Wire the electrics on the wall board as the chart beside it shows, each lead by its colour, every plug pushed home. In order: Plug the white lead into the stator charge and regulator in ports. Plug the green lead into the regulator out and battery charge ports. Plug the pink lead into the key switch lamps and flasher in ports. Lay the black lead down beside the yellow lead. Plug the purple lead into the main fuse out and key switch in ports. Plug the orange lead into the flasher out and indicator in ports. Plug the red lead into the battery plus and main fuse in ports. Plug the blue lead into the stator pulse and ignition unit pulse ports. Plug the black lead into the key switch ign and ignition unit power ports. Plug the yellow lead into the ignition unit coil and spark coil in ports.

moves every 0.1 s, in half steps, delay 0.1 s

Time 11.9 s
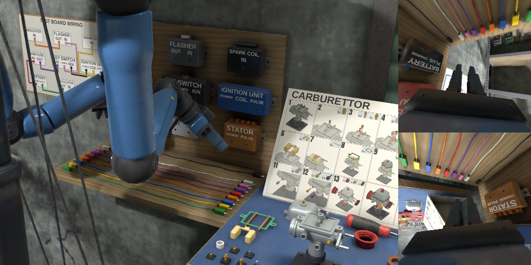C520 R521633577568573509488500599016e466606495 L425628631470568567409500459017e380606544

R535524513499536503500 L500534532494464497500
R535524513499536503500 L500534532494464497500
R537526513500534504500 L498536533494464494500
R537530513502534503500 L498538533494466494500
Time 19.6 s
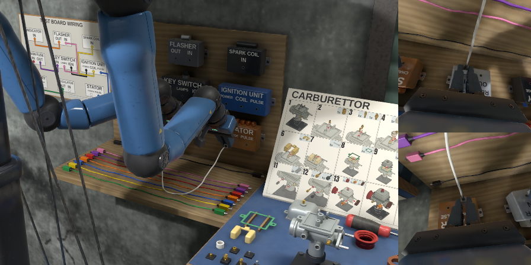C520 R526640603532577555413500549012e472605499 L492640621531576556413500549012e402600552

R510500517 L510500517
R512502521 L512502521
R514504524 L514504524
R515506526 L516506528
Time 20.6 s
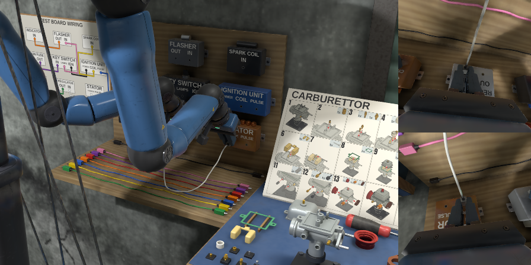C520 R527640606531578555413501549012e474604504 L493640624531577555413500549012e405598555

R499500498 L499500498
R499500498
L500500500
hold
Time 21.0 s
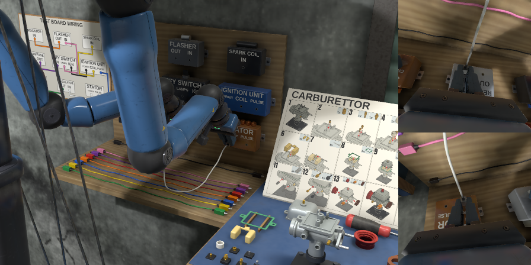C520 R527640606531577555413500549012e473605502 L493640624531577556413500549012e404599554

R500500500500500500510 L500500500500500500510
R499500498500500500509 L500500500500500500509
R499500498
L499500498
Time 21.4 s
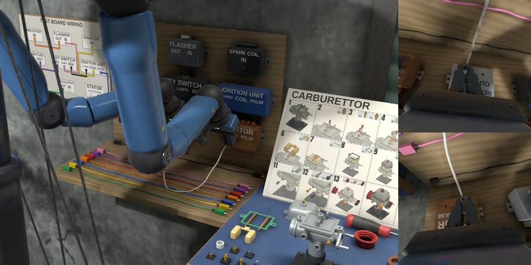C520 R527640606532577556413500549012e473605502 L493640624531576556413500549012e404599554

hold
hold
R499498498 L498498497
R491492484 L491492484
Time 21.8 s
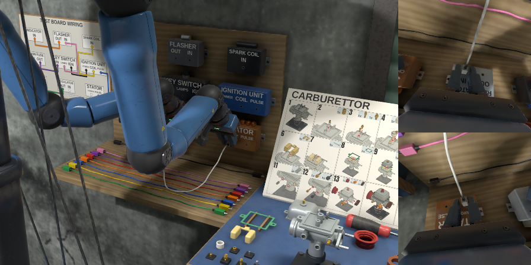C520 R527640605532577556413500549021e473605502 L493640623531576556413500549021e404599554

R482484469 L482484469
R475478455500502500500 L470478455
R470476443500506500500 L455476449501496497500
R472480438500516500500 L437484453502488495500
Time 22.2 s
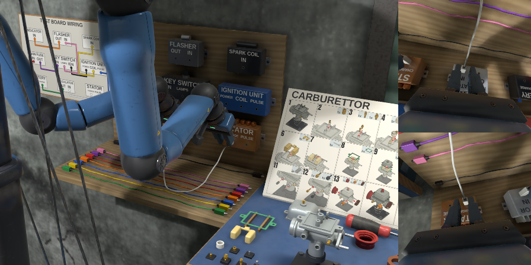C520 R523636598532577555413500550021e470606496 L488636616532576556413500548021e399601550

R475486436500526500500 L418492461502480495500
R482494439500532500500 L410500470501474493500
R487500443500536500500 L409504478501470493500
R491504448500538500500 L413506484503468496500
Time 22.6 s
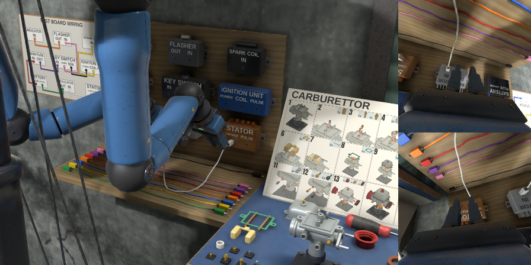C520 R518634584543577548425500566021e465607485 L470635608526574561406505534021e384606543

R493506451500538500500 L421506489502466499500
R493506456500538500500 L425508494502462499500
R494506457499538498500 L431508495500462500500
R497508458499536498500 L435508498498462501500
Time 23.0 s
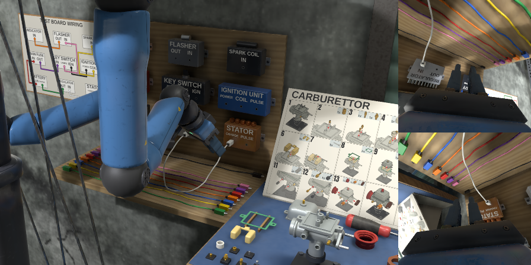C520 R517635573555577534448500585021e463607479 L453636605510573567401506509021e374607538

R498508460500536500500 L436508500499462503500
R496508461498536501500 L436506500499462503500
R497508463498536501500 L438506500498462501500
R498508464500536500500 L439508502498462501500
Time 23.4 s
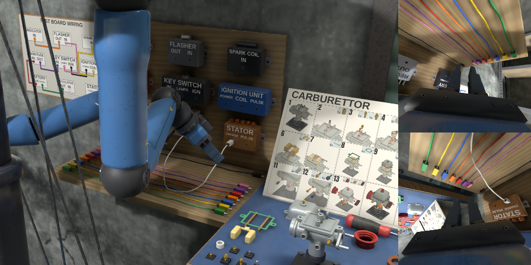C520 R516637564562577517473501596021e463607477 L439638605491574566402505480021e371607537

R499510462500536500496 L439510502497462502496
R499510462500534500500 L439508502497462502500
R500510463500534500500 L441508501499462503500
R500510463500536500500 L439510502499462503500
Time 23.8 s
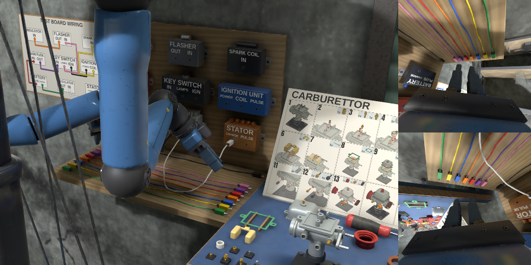C520 R516639556564577500499500600017e463607478 L426640606472575559412504453017e371607537

R498512464500536500500 L440512504497462502500
R500516463498534501500 L440514504496462500500
R501520465498534501500 L442516503497462499500
R502524467500534500500 L445522504498464501500
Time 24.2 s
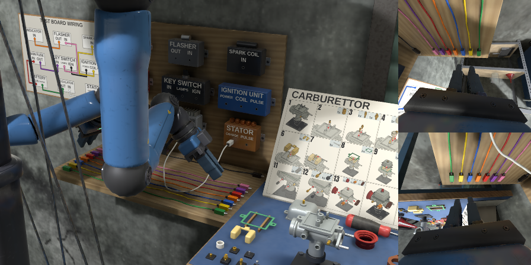C520 R516642548562577483526500597017e463607480 L412643606456576547429502430017e371607537

R501528469500530500500 L449528503497466502500
R500538472500526500500 L457536501497472502500
R502546478500520500500 L466542501498478501500
R500548488500510500500 L482546501498488501500
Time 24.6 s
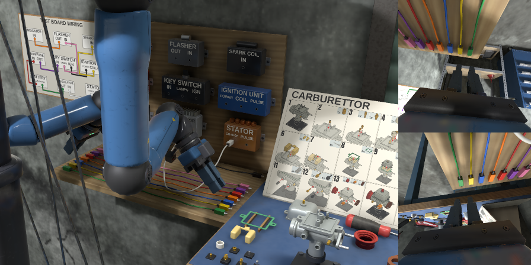C520 R516650541557577470546500589017e464607481 L402650607445577534448500415017e371607538

R500544496500504500500 L494542501500496500500
R499526498 L500524500
hold
hold
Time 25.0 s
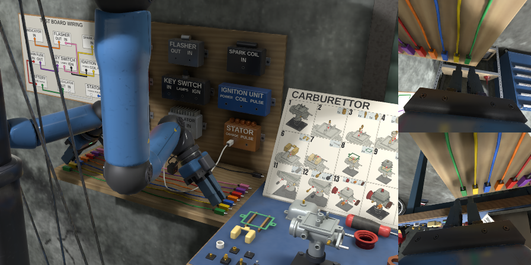C520 R516657540556576468549500587017e464607482 L400657607444576531451500413017e372607538

L500500500
R500502500 L499502498
R501510502 L498510497
R499518503 L496518493
R499520503500502500500 L497520495
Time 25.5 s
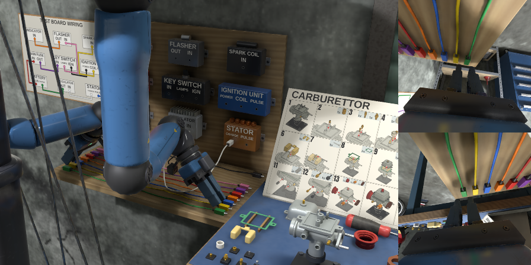C520 R516658541556577468549500587017e464607482 L400658607444577532451500413017e371607538

R501520502 L499520498499498498500
R500518500 L500518500
R500514500 L499516498500500500500
R500508500
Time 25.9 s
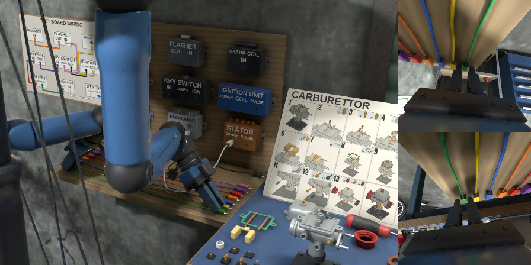C520 R516662541556576468550500587017e464607483 L400662606444577531452500412017e371607538

R500502500 L500502500
hold
R500498500500500500483 L500500500500500500483
hold
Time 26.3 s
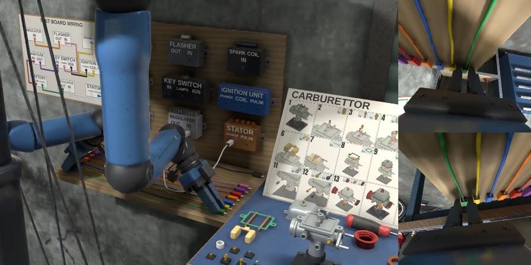C520 R516664541556577468550500587017e464607483 L400664606444577531451500413017e371607538

R500500500
hold
hold
hold
hold
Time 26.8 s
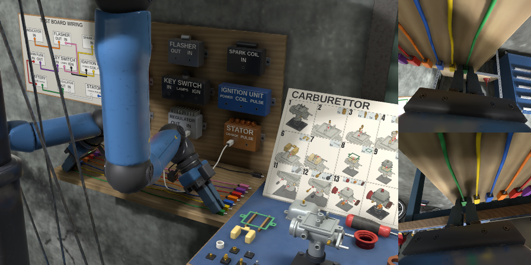C520 R516663541556576468550500587012e464607483 L400664606444577531451500413012e371607538

hold
R500480500 L500480500
R500458500 L500458500
R498442501500498500500 L500442500500502500500
R496434505500494500500 L501434502500504500500
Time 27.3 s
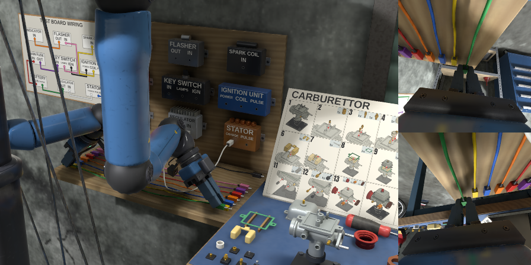C520 R516658541556577468550500587012e464607483 L400658606445577531451500413012e371607537

R486432515500486500500 L507430505500514500500
R476434527499476498500 L512434509501526502500
R469442535499468498500 L515442510501532502500
R466450537499464498500 L518450511500534500500
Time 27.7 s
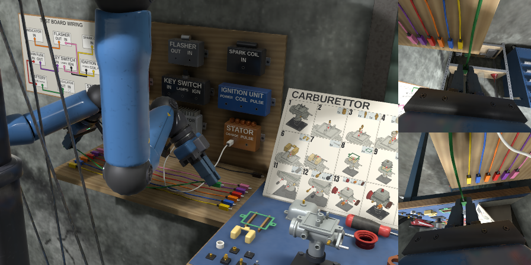C520 R512643545560576476537500593012e464607481 L402643607449577539439500421012e369607536

R465460540501464497500 L520460512500536500500
R463464541502464499500 L520464512502536499500
R463468541500464500500 L522468511502536499500
R464472543500462500500 L524470510500536500500
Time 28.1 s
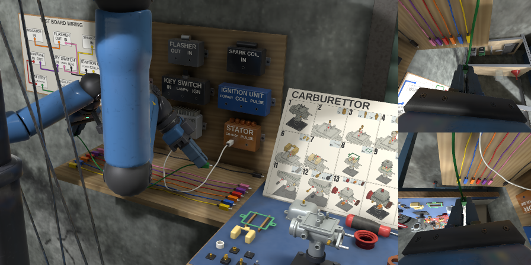C520 R504634554565576494510499600012e464607480 L406634610462577551420501440012e366607534

R463476544502462499500 L525472511500536500500
R461476545502464499500 L525476511500536500500
R461478545502464499500 L524478510500534500500
R462480547502462499500 L525478509500534500500
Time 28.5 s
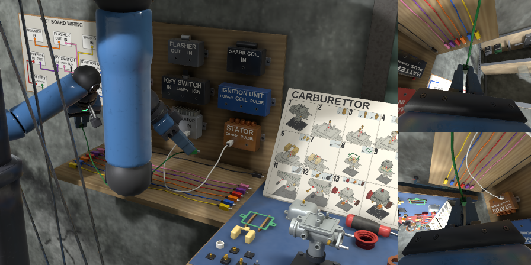C520 R496628564565575513482499598012e464607480 L412629612477577559407500464012e364607532

R460482548502462499500 L528480509500536500500
R460482548502464499500 L529480511500536500500
R460482548500464500500 L529482511500536500500
R459484550501462502500 L529482511502536499500
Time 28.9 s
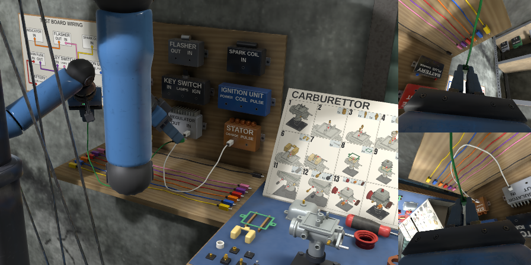C520 R487624574559574531455499589012e465607481 L418624614494577563400500490012e363607531

R460484552503462501500 L528484514502534499500
R460484552502464499500 L531484515500536500500
R461486557500464500500 L532486516500536500500
R461490561498462501500 L533490518500536500500
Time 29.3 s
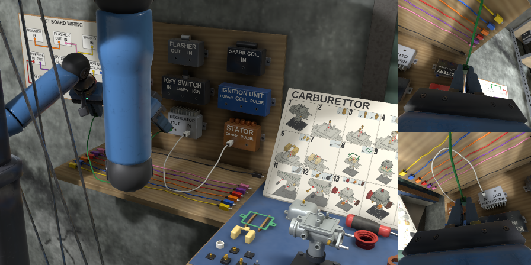C520 R478621586548574547432498573012e464607485 L425621617511577563402500518012e363607531

R462494567498464501500 L537494521500536500500
R468500573498466501500 L538504527500536500500
R483522581496474500500 L541526541500528500500
R502546581496484500500 L541550553500518500500
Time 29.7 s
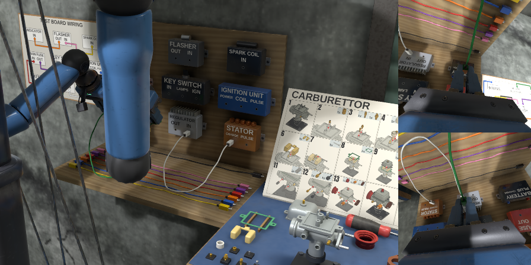C520 R471621601534575556415499553012e463606494 L433621623527577558410500543012e367607533

R518562573 L539562556500510500500
R527566560500498500500 L534566557
R529558552 L529558552
R530546545 L525546545
